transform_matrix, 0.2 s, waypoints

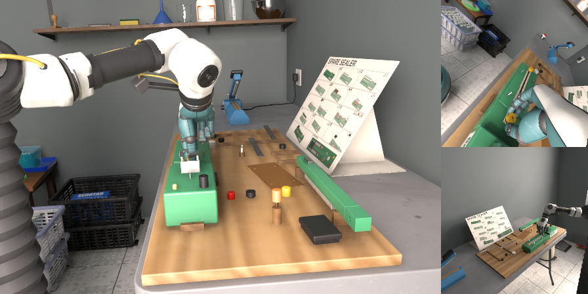R 435 -339 88, 0 -1 -100, 50 86 -1, 16, tips 15 32 125, 24 62 126, 6 62 125, -10 41 66, -21 39 60. Base. Camera 29 -969 315, 59 76 -27, 78 -62 -5
matrix: -0.864 0.504 0.002 0.435 0.504 0.864 -0.008 -0.339 -0.006 -0.006 -1.000 0.088; gripper: 0.016; thumb: 0.015 0.032 0.125; index: 0.024 0.062 0.126; middle: 0.006 0.062 0.125; ring: -0.010 0.041 0.066; little: -0.021 0.039 0.060
base: 0.000 0.000 0.000

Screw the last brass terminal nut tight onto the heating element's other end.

matrix: -0.932 0.363 -0.001 0.436 0.363 0.932 0.001 -0.338 0.001 0.001 -1.000 0.089; gripper: 0.000; thumb: 0.015 0.033 0.124; index: 0.024 0.061 0.125; middle: 0.006 0.057 0.125
